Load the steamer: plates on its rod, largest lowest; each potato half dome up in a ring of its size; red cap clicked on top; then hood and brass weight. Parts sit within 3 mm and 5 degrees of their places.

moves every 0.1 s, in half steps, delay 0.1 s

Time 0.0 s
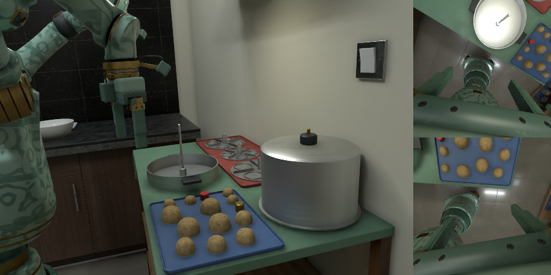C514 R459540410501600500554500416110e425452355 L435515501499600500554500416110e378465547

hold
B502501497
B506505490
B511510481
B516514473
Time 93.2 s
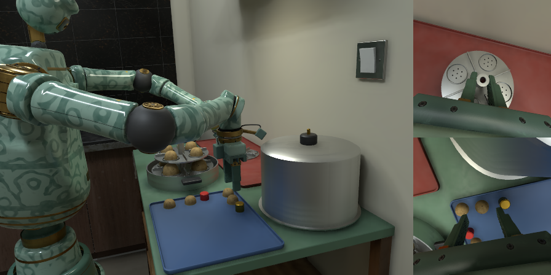C514 R514588454501600501526500404055e473531394 L530594564561577517527499404021e435518574

L498496499
L495476496
L490450491500502500500
L473432473500510500500
L456424458501516498500e474436536
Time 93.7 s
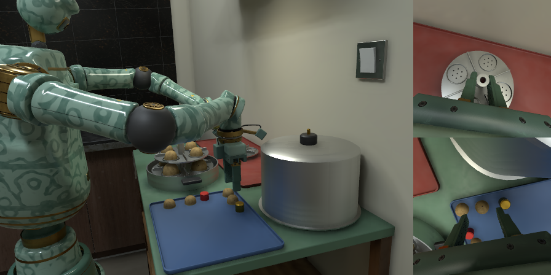C514 R514588454501600501526500404055e473531394 L529589563561577517527499404021e434515576

L449422449500518500500
L445426446499518502500
L443430445500518500500
L443428445500520500500
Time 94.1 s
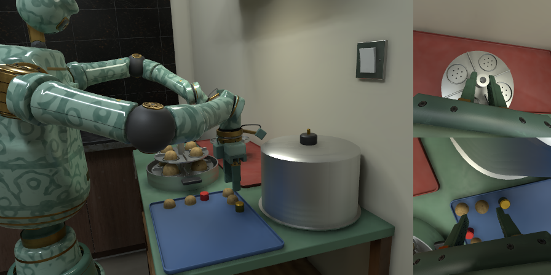C514 R514588454501600501526500404055e473531394 L517572551563577508513500401021e426500585

L444426443500520500500
L444428443499520502500
L443428445499518502500e472452508
L441428445500518500500e472446504
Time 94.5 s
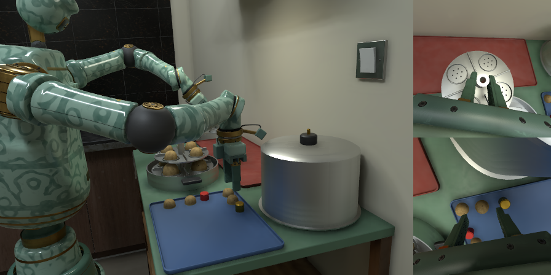C514 R514588454501600501526500404055e473531394 L505556540564577498498500400021e420490588

L440430442498520499500
L439436440500520500500
L434452436500520500500
L430466429500520500500
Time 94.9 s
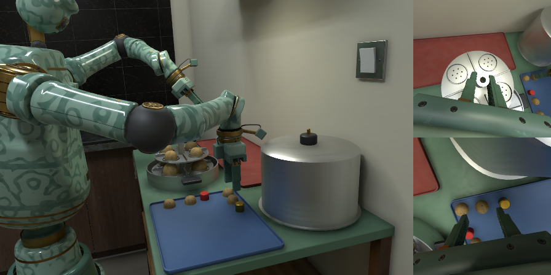C514 R514587454501600501526500404055e473531394 L494544529563577491486500401021e415482589

L424482427499520502500
L427498430499518502500
L448518451500514500500
R500498500 L471530472500508500500
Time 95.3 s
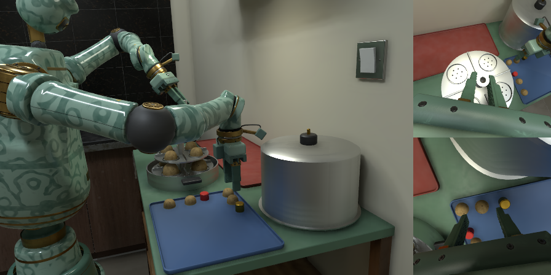C514 R514587454501600501526500404055e473531394 L477540513561577481471500404021e415477586

L487522488
hold
L498500499
hold
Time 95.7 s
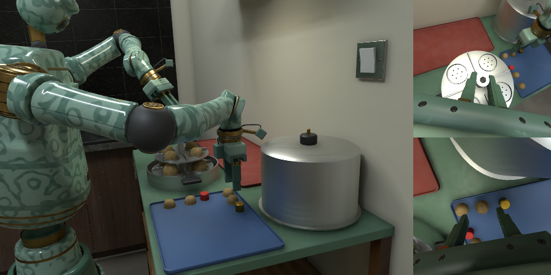C514 R514587454501600501526500404055e473531394 L475544511560577480469499405021e416479586

L500500500
L500508500
L498520499e507508498
L498528499e510516501
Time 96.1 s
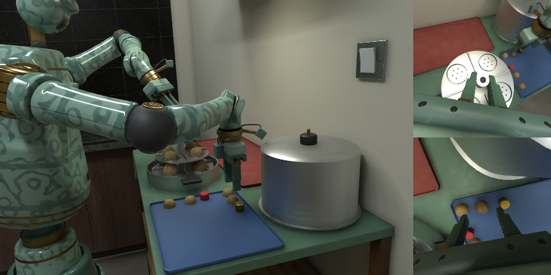C514 R514587454501600501526500404055e473531394 L475545511560577480469499405021e417479586

L500534500e515524500
L500548500e519532499
L498560499e520540502
L498552499
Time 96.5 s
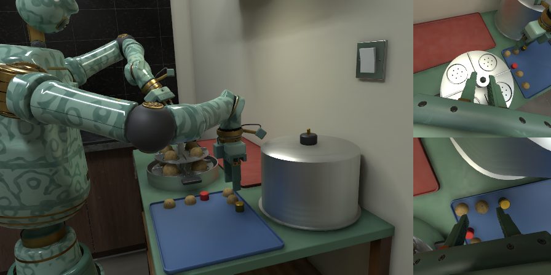C514 R514587454501600501526500404055e473531394 L475555511560577480469499405021e421487586

L498534499
L498514499
L498504499500502500500
hold
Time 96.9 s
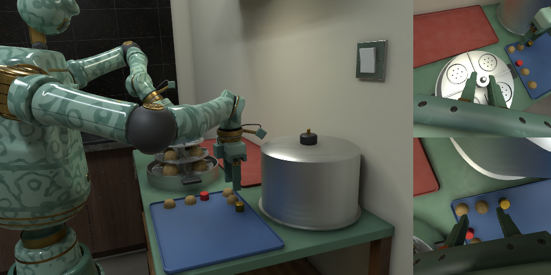C514 R514587454501600501526500404055e473531394 L475562511560577480469499405021e423491586

hold
R498500499500500500490 L498500499500500500523
hold
hold
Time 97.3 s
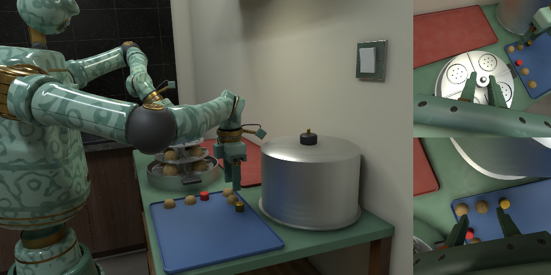C514 R514587454501600501526500404046e473531394 L475562511560577479468499405044e423491586

R500498500
R500502500 L497496503
R499522502 L485478508
R498544501 L471458519
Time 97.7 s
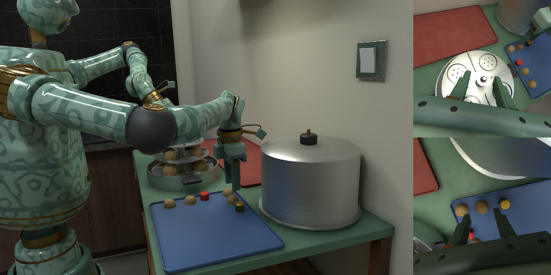C514 R514590454501600501526500404045e473532394 L474560512560577479468499405044e421490587

R498548501 L465444540500498500500
R498540499 L469438562
R500522500 L486446579500498500500
L505460593500496500500e412496549
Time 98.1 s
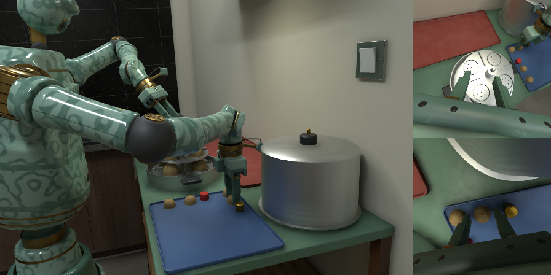C514 R514598454501600501526500404045e472537395 L468548524561577480469499405044e405484597

L520472600502494501500e422508543
L526478600502496501500e433520536
L528484600500496500500
L530482601500494500500
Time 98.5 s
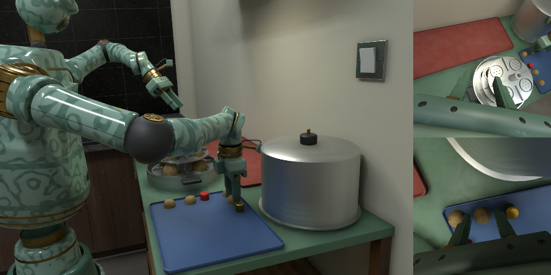C514 R514598454501600501526500404045e472537396 L473544543561577481472499404044e392486604

L530480601502494501500
L529482599502496501500
L529484599502496501500
L527484596502496501500
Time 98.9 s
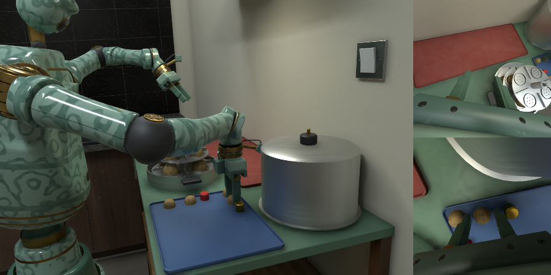C514 R514598454501600501526500404045e472537395 L481540567561577484475499403044e382493609

L521486577500496500500
L514488557e496500501
L508492530
L502496509502498499500
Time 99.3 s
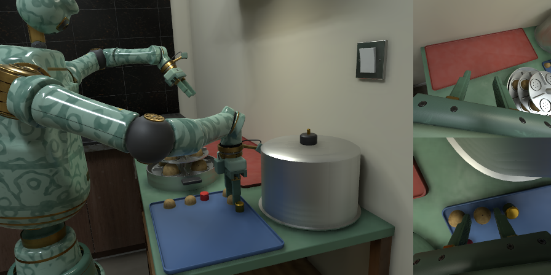C514 R514598454501600501526500404045e472537395 L484537580562577485477499403044e381493609

hold
hold
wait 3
L501500498
hold
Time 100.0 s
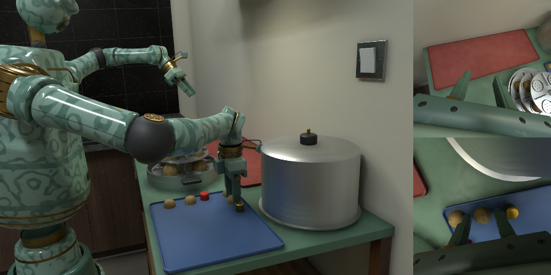C514 R514598454501600501526500404045e472537395 L484537580562577486478500403044e381493609

hold
L498498499
hold
R498500499500500500460
R498500499500500500460
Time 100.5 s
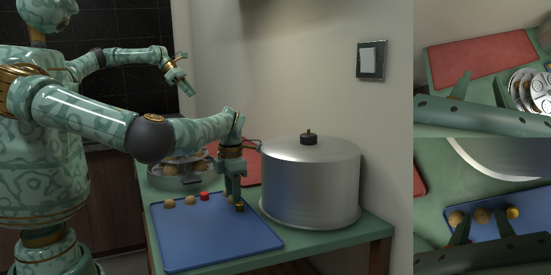C514 R514598454501600501526500404041e472537395 L484537580562577486478500403044e381493609

R500500500500500500469
hold
R498486501
R494462507
R483442520
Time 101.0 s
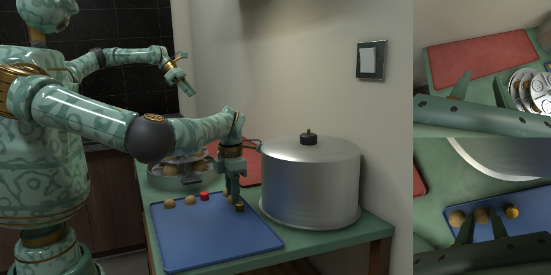C514 R514596455501600501526500404030e472535395 L484538580562577486478500403044e381493609

R467434540
R456432556
R450432562
R447434563
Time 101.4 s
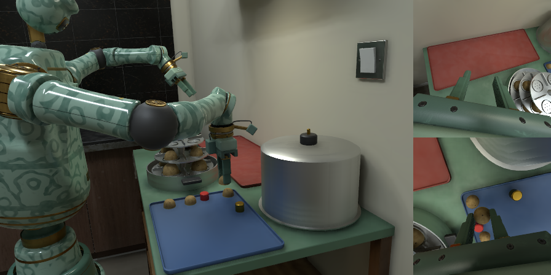C514 R507582464502600501526500403030e475527399 L484537580562577486478500403044e381493609

R449434564
R449434564
R449432564e512456552
R449434564e509456555
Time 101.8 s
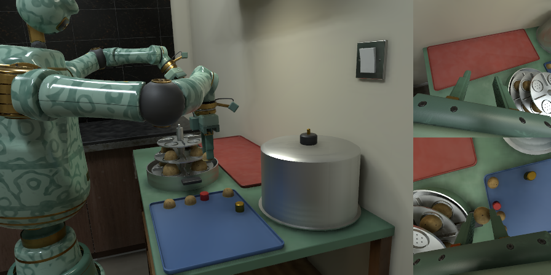C514 R497570476501600501526500403030e478520406 L484537580562577486478500403044e381493609

R449436564e505452558
R447436563e501448559
R447438563500498500500e497446560
R444446567e492452567
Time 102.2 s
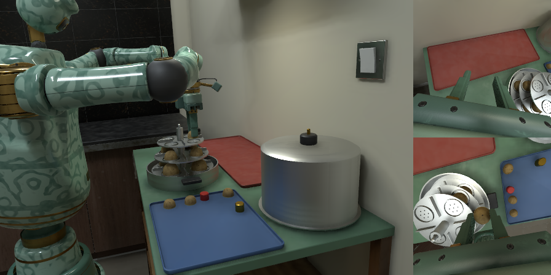C514 R486556490501600500526500403030e479509418 L484537580562577486478500403044e381493609

R443458572e488462574
R440474576e485476579
R436492579
R443518571
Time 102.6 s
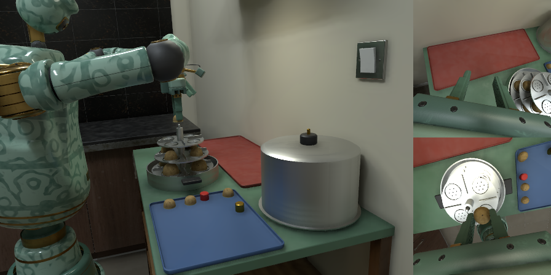C514 R474547506501600500527500404030e476500434 L484538580562577486478500403044e381493609

R454548557
R468564536
R487562517
R497544503
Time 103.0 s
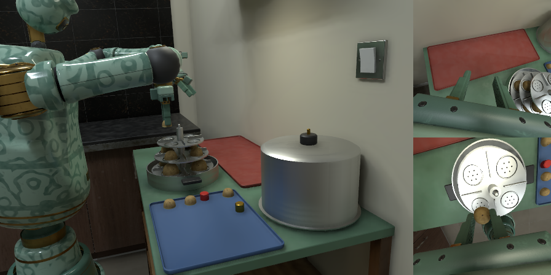C514 R463555518501600500527499404030e473504447 L484537580562577486478500403044e381493609

hold
R499504498
hold
hold
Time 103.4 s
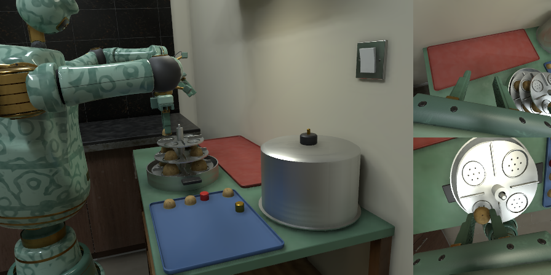C514 R463561519501600500527500404030e473508447 L484537580562577486478500403044e381493609

R501510498
R502520499
R500520500e500522500
R500514500
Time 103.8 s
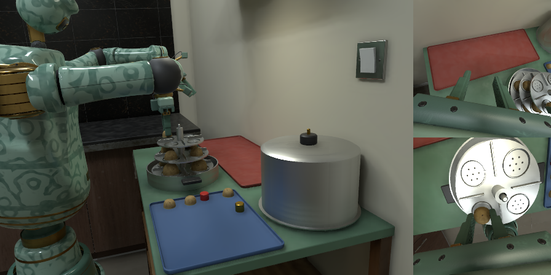C514 R463563519501600500527500404030e473510447 L484537580562577486478500403044e381493609

R498508499
hold
hold
hold
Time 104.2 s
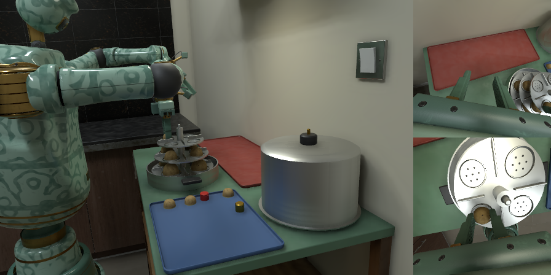C514 R463566519501600500527500404030e473512447 L484537580562577486478500403044e381493609

R500498500500500500515
hold
hold
hold
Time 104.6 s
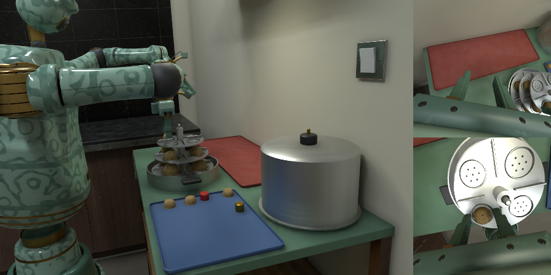C514 R463565519501600500527500404045e473512447 L484537580562577486478500403044e381493609

R499488496
R500466487500498500500
R503456470500490500500
R503460449500476500500
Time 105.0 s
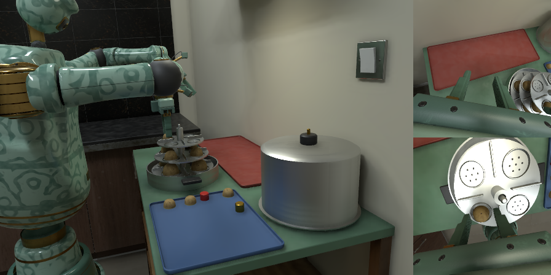C514 R464562518501600500528500404045e474510446 L484537580562577486478500403044e381493609

R506470433500466500500
R506480425498464499500e518506434
R507494423498464501500e515516431
R506512426498464501500e511524430
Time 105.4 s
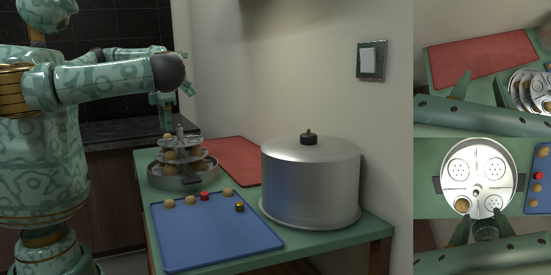C514 R465555503501600501551500414045e478509430 L484538580562577486478500403044e381493609

R505526428498464499500e507536429
R504540430498462499500
R506548433498462501500
R506550433499464502500
